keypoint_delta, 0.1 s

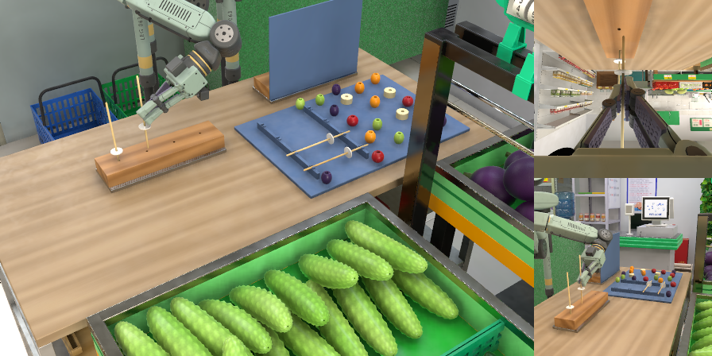R -279 782 1259, -73 50 -47, 54 0 -84, 3. Base. Camera 934, -1 61 79, 100 1 0

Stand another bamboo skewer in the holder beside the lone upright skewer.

R500504500503498496498498504
